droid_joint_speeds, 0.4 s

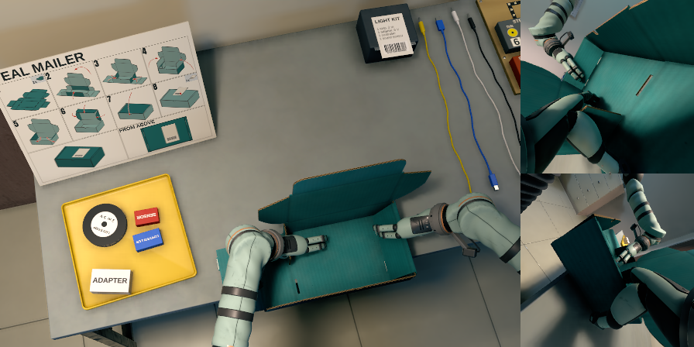R joints 35 42 -36 86 99 -61 -57, 509 -156 831, 34 10 -94, 1 99 11, 50, tips 13 16 105, 18 76 105, 3 82 105. L joints 38 14 -19 69 82 -87 -51, 522 76 797, 19 -2 -98, 4 100 -2, 81, tips 13 31 89, 18 -109 89, 4 -111 91. Torso joints 285. Base. Camera 219 216 2143, 34 -8 -94, -23 -97 0

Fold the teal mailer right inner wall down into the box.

[0.01, 0.00, -0.01, 0.00, -0.02, -0.01, -0.05, 0.43, 0.000, 0.005, 0.000, 0.000, 0.000, 0.000, 0.000, 0.000, 0.000, 0.00, 0.00, 0.00, 0.00, 0.00, 0.00, 0.00, 0.00, 0.000, 0.000, 0.000, -0.002, -0.003, 0.001, 0.000, 0.000, 0.000, 0.000, 0.000, 0.000, 0.000]
